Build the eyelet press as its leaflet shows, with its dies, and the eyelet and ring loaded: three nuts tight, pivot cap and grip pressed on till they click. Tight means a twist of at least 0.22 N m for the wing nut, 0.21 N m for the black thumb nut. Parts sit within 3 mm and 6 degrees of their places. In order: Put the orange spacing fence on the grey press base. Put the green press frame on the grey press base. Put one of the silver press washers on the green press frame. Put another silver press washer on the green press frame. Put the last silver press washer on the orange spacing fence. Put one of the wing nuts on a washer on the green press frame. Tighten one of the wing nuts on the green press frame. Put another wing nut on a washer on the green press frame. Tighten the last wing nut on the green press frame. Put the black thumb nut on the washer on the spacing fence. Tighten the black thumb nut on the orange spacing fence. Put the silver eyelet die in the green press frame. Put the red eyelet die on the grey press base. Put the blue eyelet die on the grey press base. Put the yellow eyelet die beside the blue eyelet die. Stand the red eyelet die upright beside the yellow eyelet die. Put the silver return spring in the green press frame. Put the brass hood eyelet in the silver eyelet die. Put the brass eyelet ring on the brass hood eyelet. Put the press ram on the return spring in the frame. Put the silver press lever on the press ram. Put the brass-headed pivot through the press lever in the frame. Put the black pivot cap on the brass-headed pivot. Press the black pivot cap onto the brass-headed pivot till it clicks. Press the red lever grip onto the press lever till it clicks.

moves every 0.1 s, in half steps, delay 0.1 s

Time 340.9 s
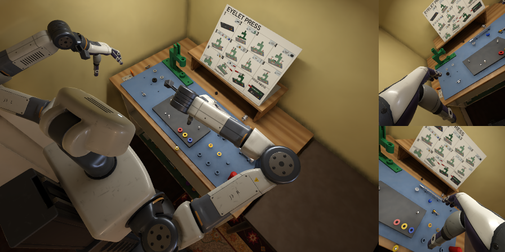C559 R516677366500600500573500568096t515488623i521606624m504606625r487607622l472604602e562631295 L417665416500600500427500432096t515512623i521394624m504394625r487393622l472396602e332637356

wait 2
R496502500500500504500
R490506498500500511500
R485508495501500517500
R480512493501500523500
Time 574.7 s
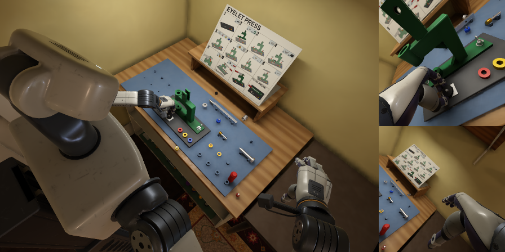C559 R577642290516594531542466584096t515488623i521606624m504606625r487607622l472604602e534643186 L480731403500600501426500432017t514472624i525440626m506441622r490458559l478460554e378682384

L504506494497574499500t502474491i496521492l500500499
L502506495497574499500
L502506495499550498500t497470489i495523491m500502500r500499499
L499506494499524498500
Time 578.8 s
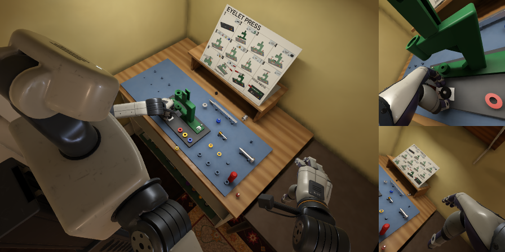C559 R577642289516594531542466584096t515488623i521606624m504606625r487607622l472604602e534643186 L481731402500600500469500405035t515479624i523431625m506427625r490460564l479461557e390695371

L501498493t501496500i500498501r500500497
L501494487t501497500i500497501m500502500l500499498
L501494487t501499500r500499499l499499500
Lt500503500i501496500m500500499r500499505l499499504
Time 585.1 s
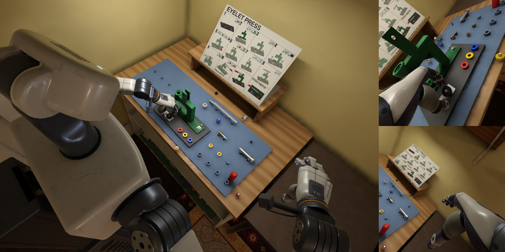C559 R577642290516594531543466584096t515488623i521606624m504606625r487607622l472604602e534643186 L480725400500600500402500479040t515481625i523425625m507426625r490459565l478460559e375667397

L458468463l501501501
L462482466
L479494481
hold
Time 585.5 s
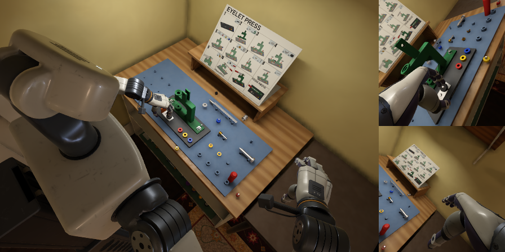C559 R577642289516594531542465584096t515488623i521606624m504606625r487607622l472604602e534643186 L474719393500600500402500479040t515481625i523425625m507426625r490459566l479461560e369661398

hold
hold
hold
Lt500504500i499495501m499505497
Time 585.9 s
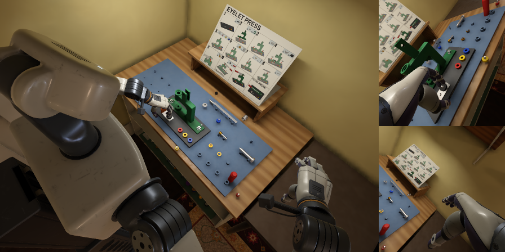C559 R577642290516594531543466584096t515488623i521606624m504606625r487607622l472604602e534643186 L473720393500600500402500479040t515481625i523425625m507426625r490459566l479461560e368660398

Lt500514501i497484502m498521485
Lt500524500i495475500m499527469
Lt500526498i494476497m501523456
Lt500519497i494485496m501511469
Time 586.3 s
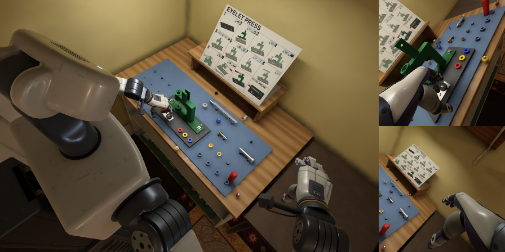C559 R577642290516594531543466584096t515488623i521606624m504606625r487607622l472604602e534643186 L473720393500600500402500479056t515498626i520405627m505450602r490459566l479461560e368660398

hold
Lm500501494
Li500499500m500500495
hold
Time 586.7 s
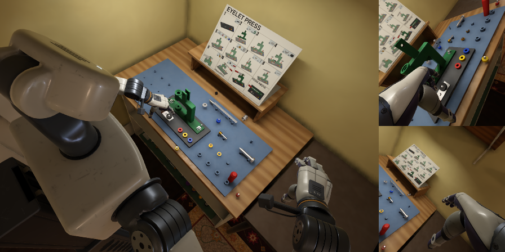C559 R577642290516594531542466584096t515488623i521606624m504606625r487607622l472604602e534643186 L473720393500600500402500479071t515512623i515395623m506457577r490459566l479461560e368660398

L500494500t500488501i500512502
L500474500t500483502i500519502
L499448498497500499500t500485501
L499418498493500499500t500488500i500512500
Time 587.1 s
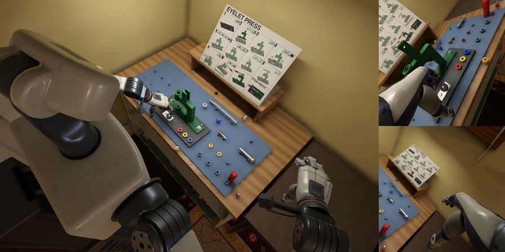C559 R577642290516594531543466584096t515488623i521606624m504606625r487607622l472604602e534643186 L473718393500600500402500479056t515502624i515405625m506457574r490459566l479461560e368659398

L502396499488500498500t500489500i500512500
L505380502486500497500t500488500i500512500
L511376506486500497500t500489500i500505500
L520374511484500498500i500505500
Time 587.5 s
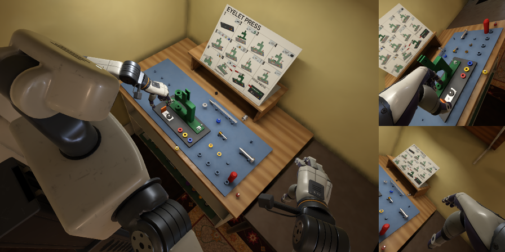C559 R577642290516594531542466584096t515488623i521606624m504606625r487607622l472604602e534643186 L474699393502600494402500479034t515488625i515422625m506457574r490459566l479461560e367649403

L531378517481500497500t501494499i501510499m500500499r500500499l500499499
L547386530479500496500t500498500i500503500m501500500r500501500
L563402541479502496500t501490498i501511498m500500499r500500499
L584432555479502496500t500501500i499497500m500500501r500500501l500500501
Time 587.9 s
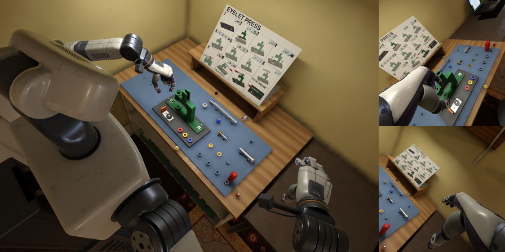C559 R577642289516594531542466584096t515488623i521606624m504606625r487607622l472604602e534643186 L481672397504598480402500479021t515479624i516429625m506457573r490460566l479461559e374647408

L599466564479500496500
L604500571479500496500
L602524576479500496500
L592550574481500495500
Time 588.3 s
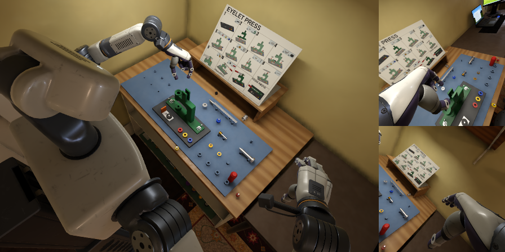C559 R577642290516594531543466584096t515488623i521606624m504606625r487607622l472604602e534643186 L500666409507594466402500480023t515480624i515427625m506457574r490460566l479461560e396655413

L583572573481498495500
L568590569481498495500
L557604563481498495500
L543616556483498496500
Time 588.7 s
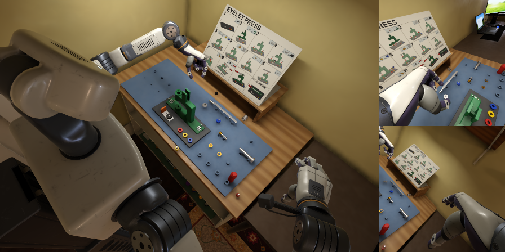C559 R577642290516594531543466584096t515488623i521606624m504606625r487607622l472604602e534643186 L514677421509588454402500481023t515480624i515427625m506457574r490460566l479461560e414661412

L535624551485498495500
L531628541486498497500
L529628531488498497500
L526626515488498498500
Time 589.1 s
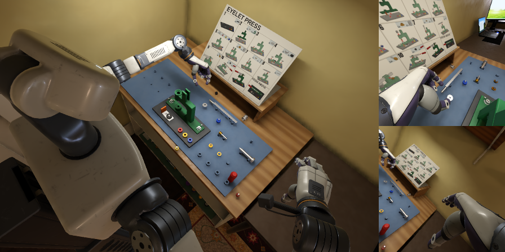C559 R577642290516594531543466584096t515488623i521606624m504606625r487607622l472604602e534643186 L523702431511581442402500481023t515480624i515427625m506457574r490460566l479461560e427666408

L522616501492498497500
L517592484495498498500
L510562478
L502532484
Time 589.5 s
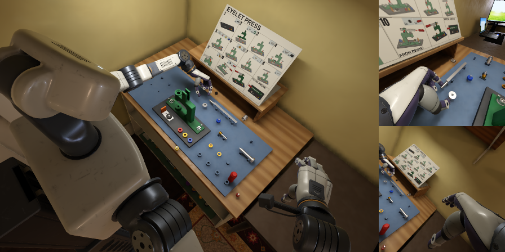C559 R577642290516594531543466584096t515488623i521606624m504606625r487607622l472604602e534643186 L528722430513577437402501480023t515480624i515427625m506457574r490460566l479461560e440668403

L499514494
hold
hold
L500502500498500501500
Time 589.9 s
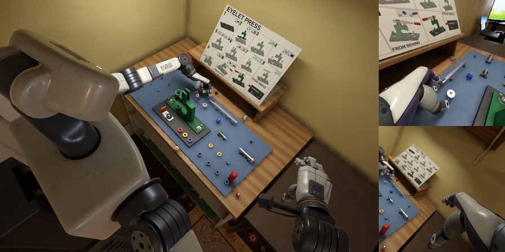C559 R577642290516594531542466584096t515488623i521606624m504606625r487607622l472604602e534643186 L528725429513577438402501480023t515480624i515427625m506457574r490460566l479461560e441670401

L502512490
L504522479498498501500
L505532472
L506532473
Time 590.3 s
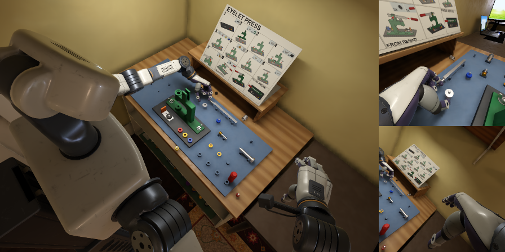C559 R577642290516594531543466584096t515488623i521606624m504606625r487607622l472604602e534643186 L528727427513576437402500479023t515480624i515427625m506457574r490460566l479461560e441671400

L506526478
L503520486
L501510491
hold
